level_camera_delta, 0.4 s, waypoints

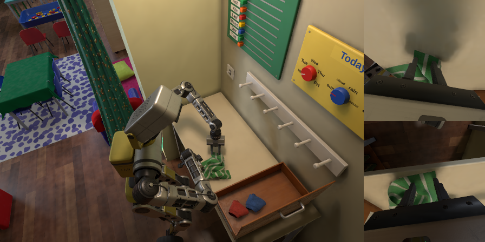R -39 1259 704, 29 94 16, -48 0 87, 45. L 64 1259 799, -4 94 -34, 99 0 -13, 34. Base. Camera 1284, -9 75 65, 99 12 0

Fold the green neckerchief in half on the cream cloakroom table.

R500511500500500500494 L500511500500500500495 B500500500
